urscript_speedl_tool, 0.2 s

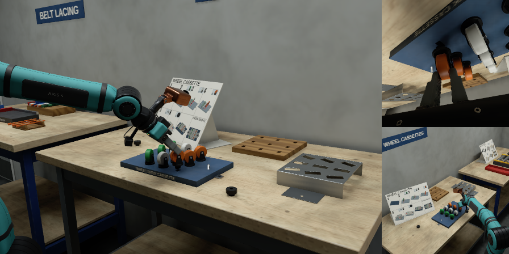R -63 327 1088, 59 75 30, -45 0 89, 17. Camera 420, -1 23 97, 100 4 0

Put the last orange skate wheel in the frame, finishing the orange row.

speedl(in_tool([0.013, 0.001, 0.013, 0.00, 0.00, 0.00]), a=5)
rq_move(255)
